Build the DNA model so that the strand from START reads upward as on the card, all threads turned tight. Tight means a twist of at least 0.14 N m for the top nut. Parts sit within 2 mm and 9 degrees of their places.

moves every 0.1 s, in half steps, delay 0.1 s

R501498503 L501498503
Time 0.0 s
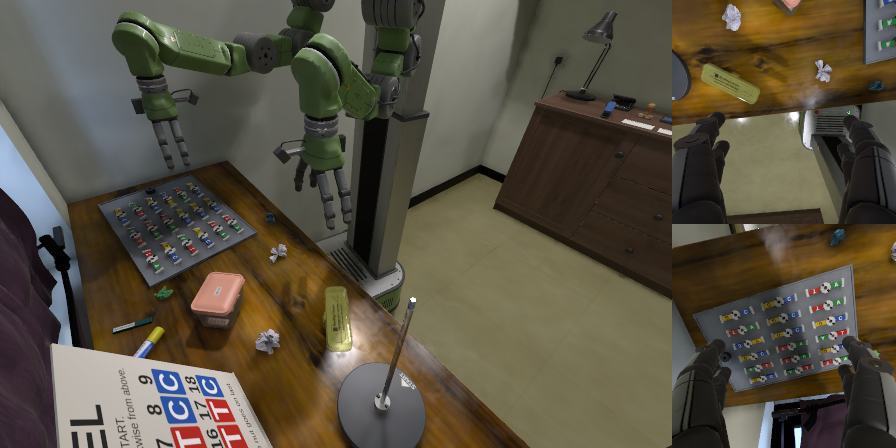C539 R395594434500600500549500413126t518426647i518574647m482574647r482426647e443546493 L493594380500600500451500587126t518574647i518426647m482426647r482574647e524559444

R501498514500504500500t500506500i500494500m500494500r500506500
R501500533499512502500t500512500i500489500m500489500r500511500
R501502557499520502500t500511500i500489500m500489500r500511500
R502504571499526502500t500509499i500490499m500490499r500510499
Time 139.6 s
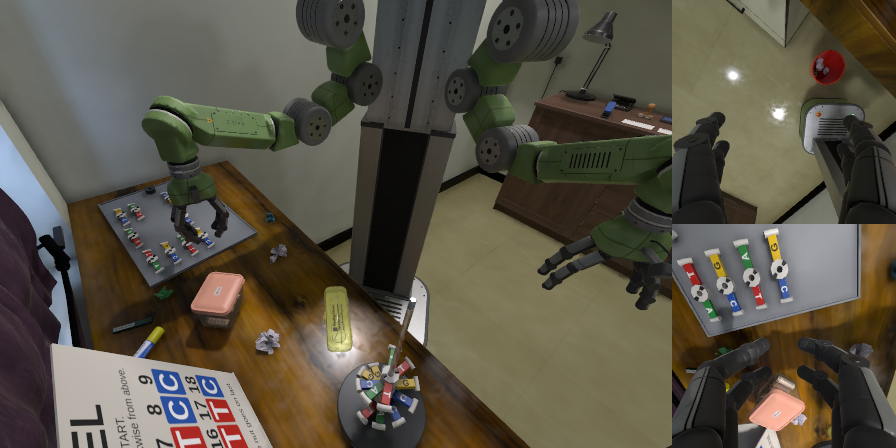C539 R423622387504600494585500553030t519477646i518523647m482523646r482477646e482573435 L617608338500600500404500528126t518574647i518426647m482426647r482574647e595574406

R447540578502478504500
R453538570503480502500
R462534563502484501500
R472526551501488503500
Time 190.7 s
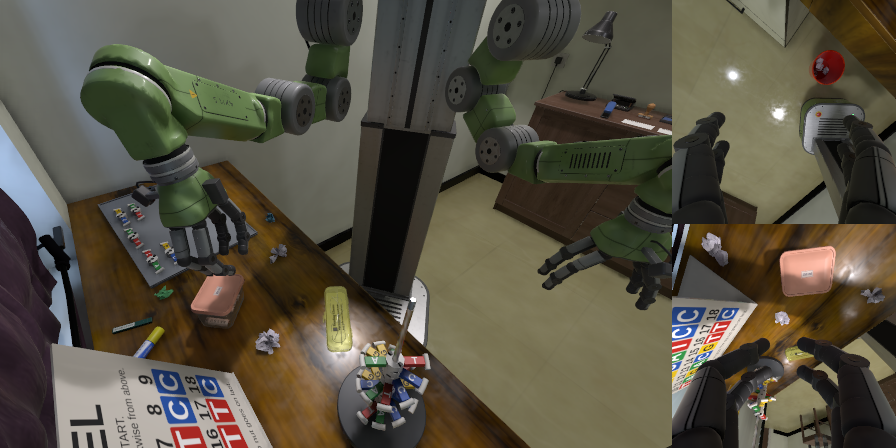C539 R456591334524597495519501598029t518477647i518523646m482523646r482477646e473554404 L617608338500600500404500528126t518574647i518426647m482426647r482574647e595574406

R393520585503516507500
R395522586503516507500
R397526590502516504500
R399528591504516505500
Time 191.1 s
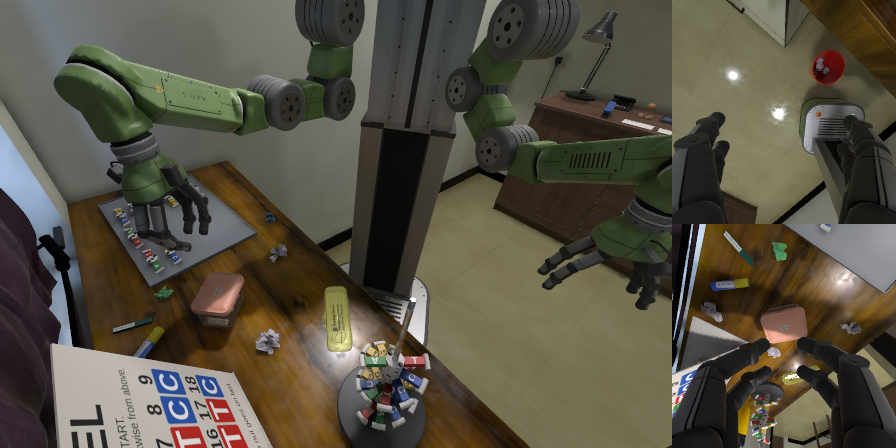C539 R431595353520598493532501595029t518477647i518523646m482523646r482477646e467555414 L617608338500600500404500528126t518574647i518426647m482426647r482574647e595574406

R402530590503516507500
R403530591503516507500
R407534593503516507500
R407536593503518507500
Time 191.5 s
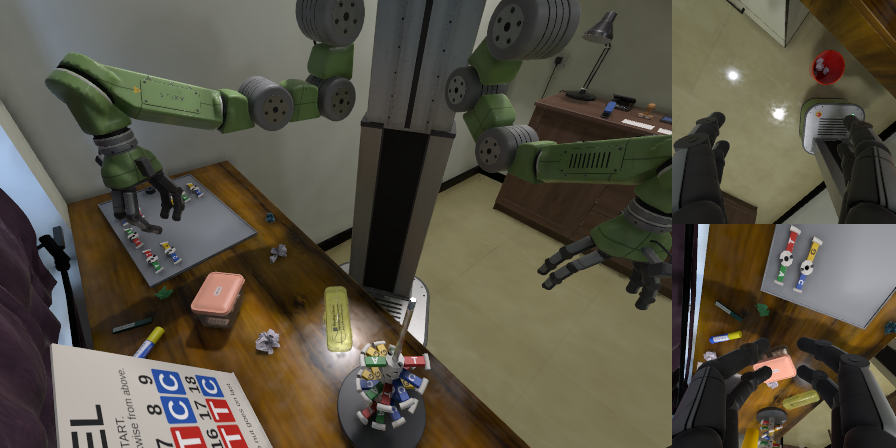C539 R409602372516598492543500590029t518477647i518523646m482523646r482477646e460558421 L617608338500600500404500528126t518574647i518426647m482426647r482574647e595574406

R408538594503518507500
R410538595503516507500
R415540596503516507500
R417542595503516507500
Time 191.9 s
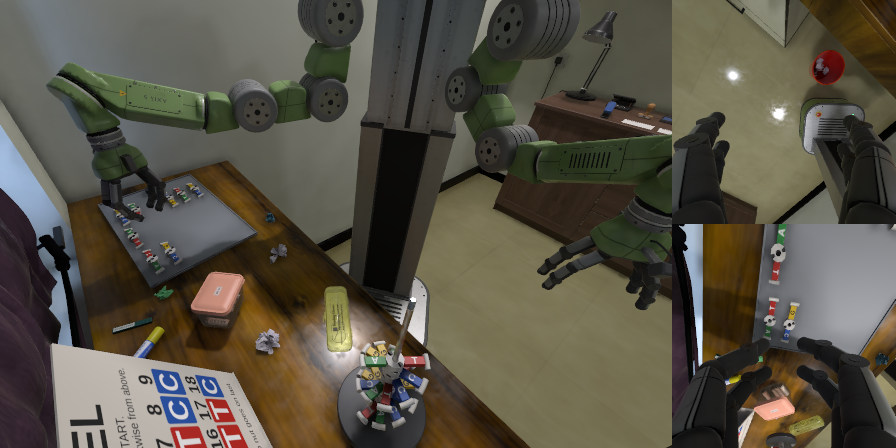C539 R389610392512599492554500584029t518477647i518523646m482523646r482477646e451561427 L617608338500600500404500528126t518574647i518426647m482426647r482574647e595574406

R419544592503514507500
R422544591503514507500
R429542588503514507500
R434542584503512507500
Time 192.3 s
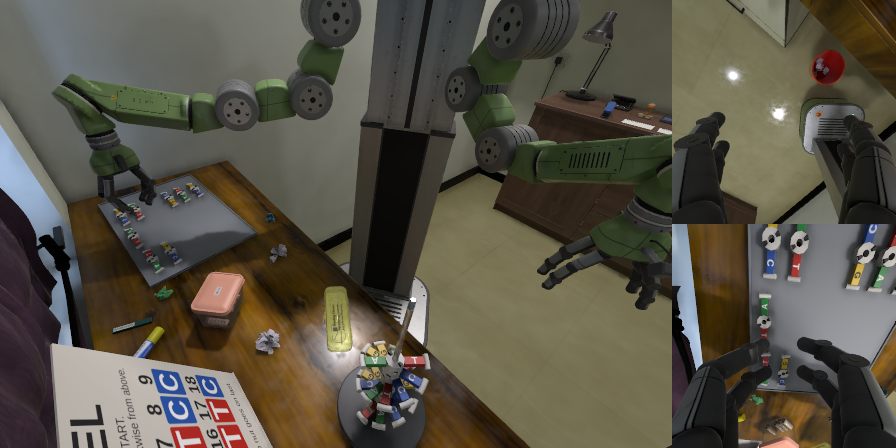C539 R372619411509599493562500578029t518477647i518523646m482523646r482477646e441563433 L617608338500600500404500528126t518574647i518426647m482426647r482574647e595574406

R439540578503512507500
R444536569503510507500
R452530560503508507500
R459526553504508505500
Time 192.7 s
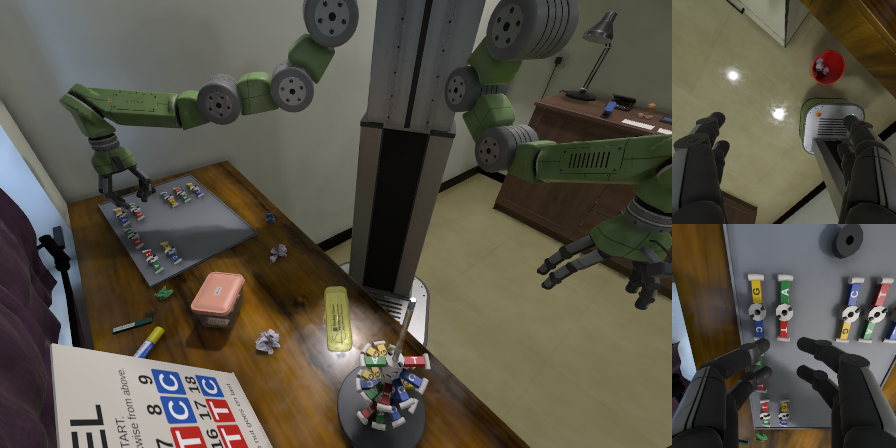C539 R358628428507600495569499573029t518477647i518523646m482523646r482477646e431561439 L617608338500600500404500528126t518574647i518426647m482426647r482574647e595574406

R470520543502508504500
R477516531
R488512516
R497508505
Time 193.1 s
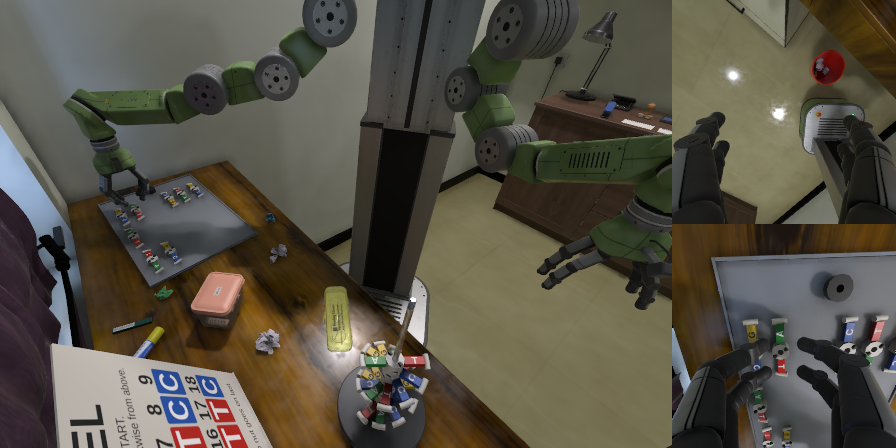C539 R351634437505600496572499569029t518477647i518523646m482523646r482477646e424557443 L617608338500600500404500528126t518574647i518426647m482426647r482574647e595574406

R502506501501500503500
hold
hold
hold
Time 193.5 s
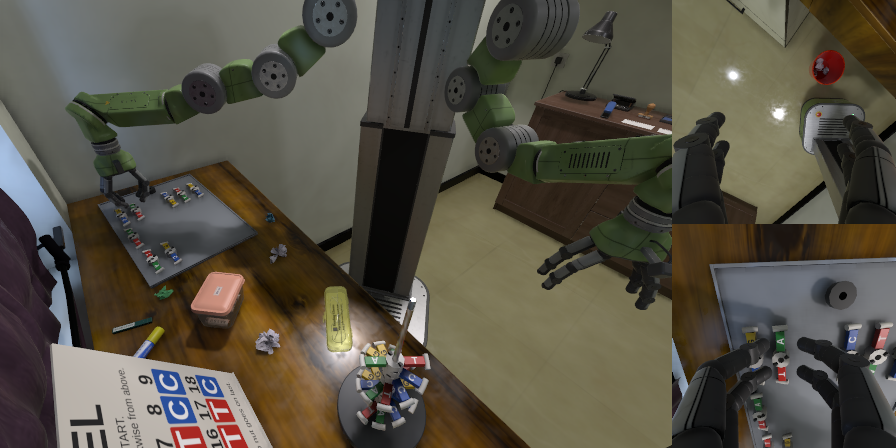C539 R350635438504600496572500569029t518477647i518523646m482523646r482477646e423557443 L617608338500600500404500528126t518574647i518426647m482426647r482574647e595574406

hold
hold
R504496500
R505496499
R505496499
